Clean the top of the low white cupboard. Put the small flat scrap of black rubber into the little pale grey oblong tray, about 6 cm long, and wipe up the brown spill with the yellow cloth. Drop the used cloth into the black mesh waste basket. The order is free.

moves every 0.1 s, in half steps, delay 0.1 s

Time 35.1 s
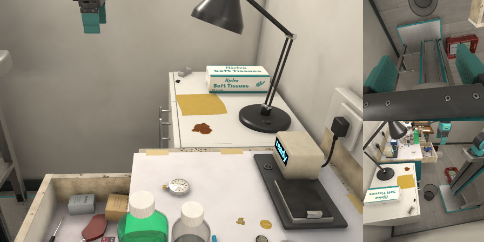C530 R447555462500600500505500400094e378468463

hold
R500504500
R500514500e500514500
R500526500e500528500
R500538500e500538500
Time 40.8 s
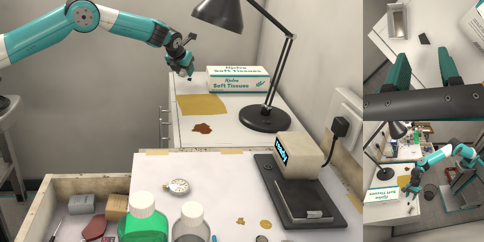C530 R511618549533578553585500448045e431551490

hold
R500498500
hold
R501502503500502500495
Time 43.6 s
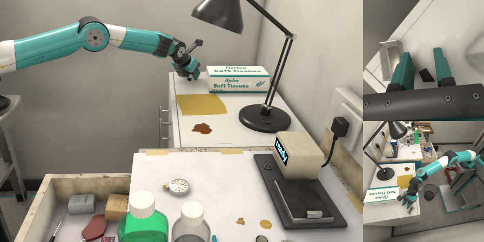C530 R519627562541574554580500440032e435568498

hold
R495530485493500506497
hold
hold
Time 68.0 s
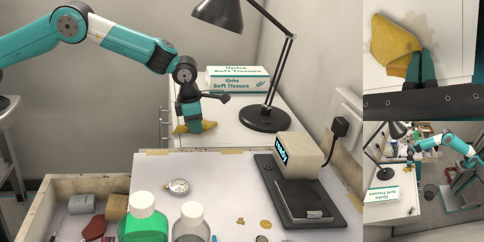C530 R518629450521598500501500400002e435550456

R519506458
R516506504
R507506548
R503506572
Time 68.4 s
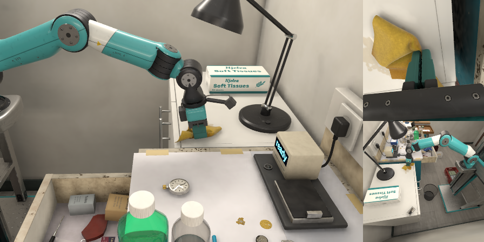C530 R520629450521598500501500400002e437554456

R501506578
R499506577
R496502574
R482492545
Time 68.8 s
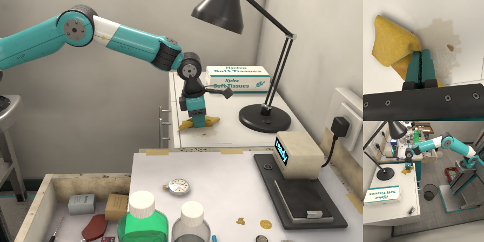C530 R520629465521598500501500400002e437553464

R467476517
R454462501
R444456501499500502500
R429448504500500504500
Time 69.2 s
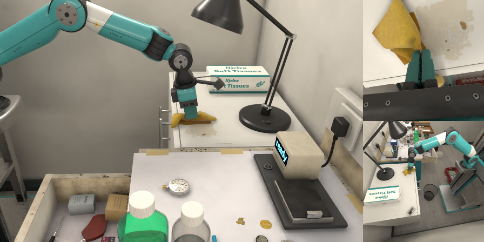C530 R511622467521598500501500400002e429541465

R421444509500500504500
R420448511500500504500
R425452511500500504500
R439460508500500504500
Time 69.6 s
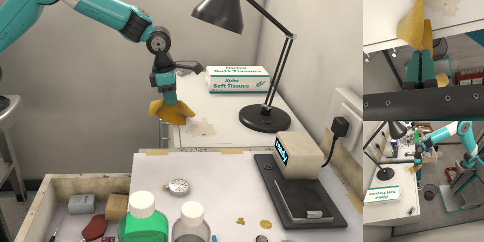C530 R494610469519598500501500400002e415525466

R457472506
R477486504
R493494501499500502500
hold
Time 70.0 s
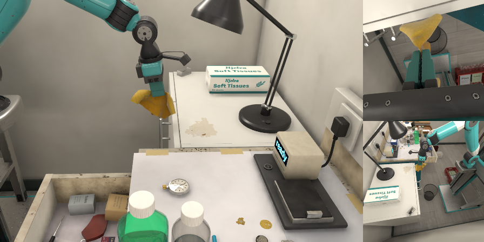C530 R488606470517599500501500400002e410521466

hold
hold
hold
hold
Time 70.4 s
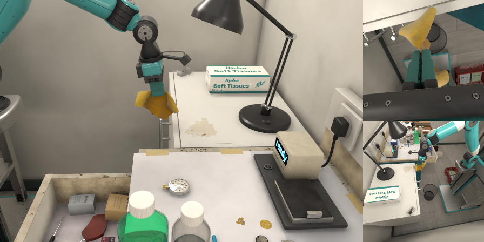C530 R488606470517599500501500400002e410521466

hold
hold
hold
hold
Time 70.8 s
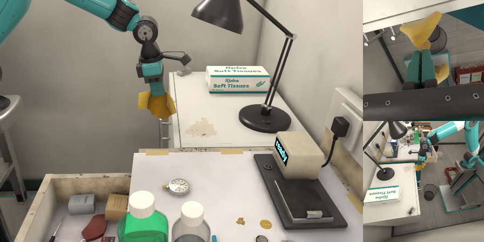C530 R488606470517599500501500400002e410521466

hold
hold
hold
hold
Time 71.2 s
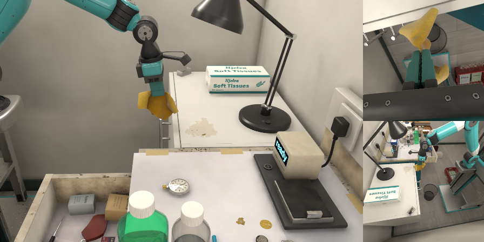C530 R488606470517599500501500400002e410521466

hold
hold
hold
hold
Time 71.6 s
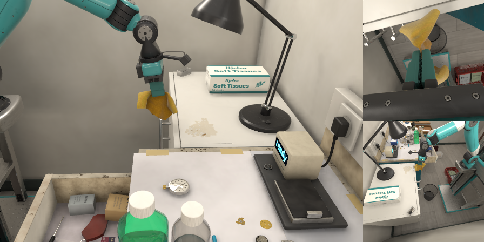C530 R488606470517599500501500400002e410521466

hold
hold
R526514495500502496500
R556528488500502489500
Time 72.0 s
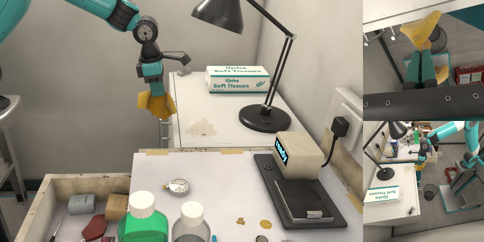C530 R490607469518598500501500400002e412522466

R580540483500500485500
R591542483500500483500
R584548484501500487500
R571548483500500489500
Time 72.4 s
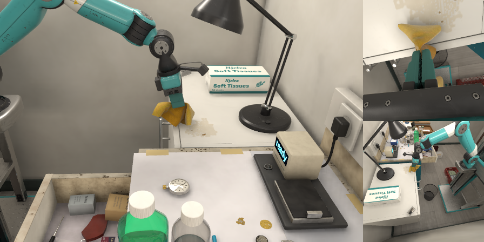C530 R508617466527596500501500400002e424534465

R553544487
R540542492500500496500
R531538493
R526534493
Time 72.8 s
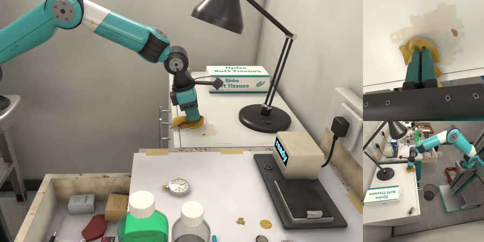C530 R518626464531595500501500400002e432545464

R515520495
hold
hold
hold
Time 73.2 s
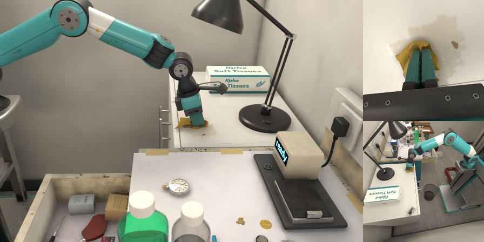C530 R520628463531595500501500400002e434547463

R500508474
R499508448
R498508435
R501508434
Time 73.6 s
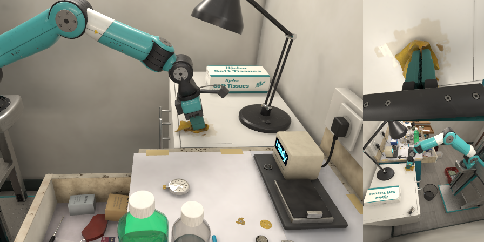C530 R520628454531595500501500400002e434548458

R514508439
R524508456
R525508497
R519508538
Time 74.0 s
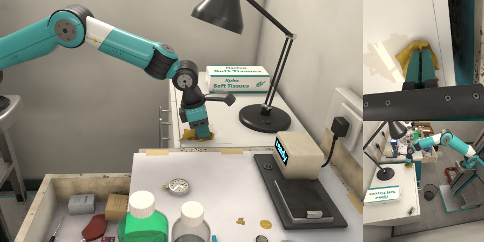C530 R524628446531595500501500400002e436553454

R511508565
R507508569
R517508561
R527508539
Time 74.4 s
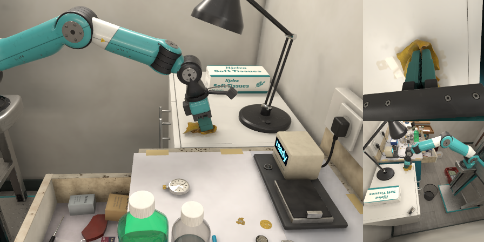C530 R527628459531595500500500400002e438555461

R527508498
R519508458
R508508437
R500504435
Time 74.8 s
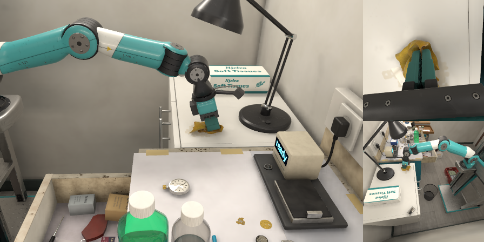C530 R531628453531595500501500400002e440562458

R481492460
R463474490
R448454501499500502500
R437444501
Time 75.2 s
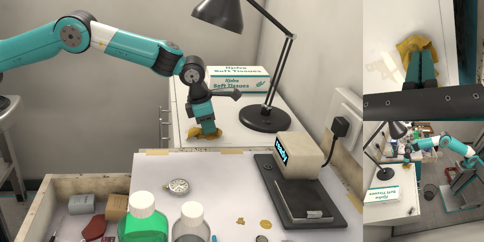C530 R524623448531595500501500400002e435551455

R429434495500500504500
R428432491500500506500
R437442490500500506500
R451454493500500504500
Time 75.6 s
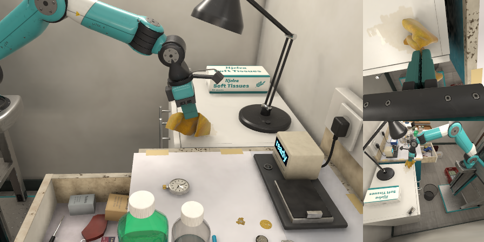C530 R509609447528596500501499400002e423533455

R474476496500500504500
hold
hold
hold
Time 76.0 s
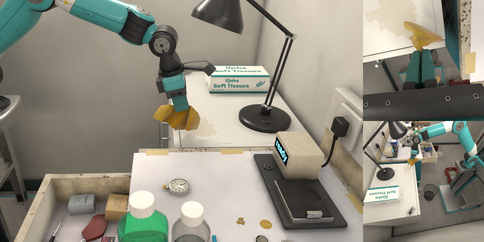C530 R506606446526597500501500400002e420530455

hold
hold
hold
hold
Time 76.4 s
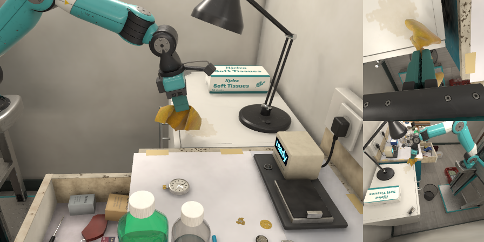C530 R506606446526597500501500400002e420530455

hold
hold
hold
hold
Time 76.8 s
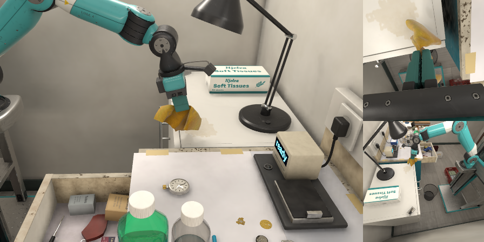C530 R506606446526596500501500400002e420530455

hold
hold
hold
hold
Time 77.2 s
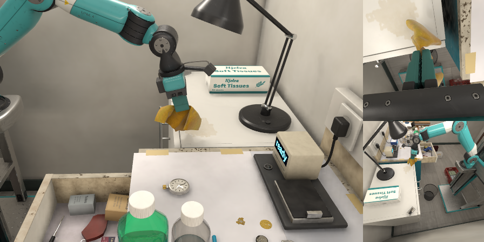C530 R506606446526596500501500400002e420530455

hold
hold
hold
hold
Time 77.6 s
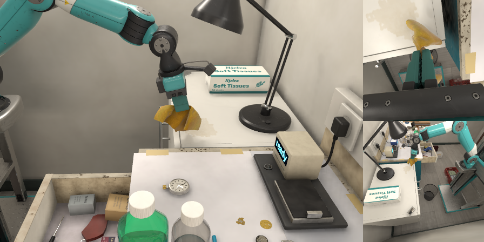C530 R506606446526596500501500400002e420530455

hold
hold
hold
hold
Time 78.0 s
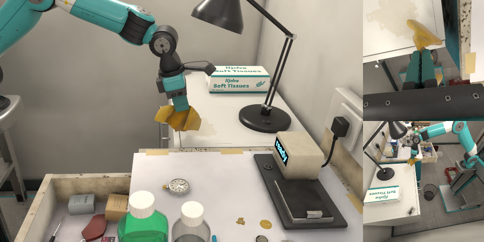C530 R506606446526596500501500400002e420530455

hold
R495500502
R468500511
R436500520501500503500
